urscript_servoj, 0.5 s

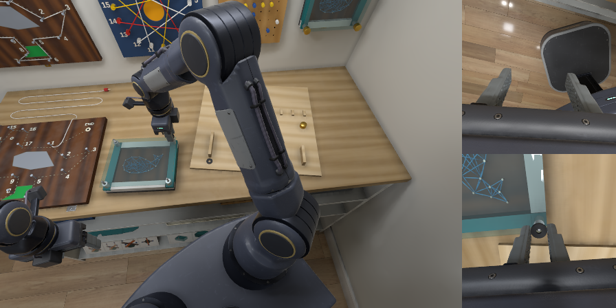R joints -22 44 -18 90 -9 51 -42, 514 -141 82, 0 0 -100, 84 -55 0, 21. L joints -3 9 6 131 -29 47 9, 311 200 121, 0 0 -100, -35 -94 0, 72. Torso joints 511. Base. Head -36 58. Camera 28 -40 690, 43 -31 -85, -59 -81 0
servoj([-0.3869, 0.7631, -0.3195, 1.5710, -0.1649, 0.8894, -0.7357]) # right
rq_move(205) # right
servoj([-0.0507, 0.1506, 0.1029, 2.2893, -0.5049, 0.8232, 0.1653]) # left
rq_move(87) # left
set_torso([0.511])
set_base([0.000, 0.000, 0.0000])
set_head([-0.6270, 1.0155])

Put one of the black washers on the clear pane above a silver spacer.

servoj([-0.3740, 0.7840, -0.3173, 1.5808, -0.1659, 0.8559, -0.7376]) # right
rq_move(212) # right
set_base([0.000, 0.000, -0.0001])
set_head([-0.6254, 1.0146])
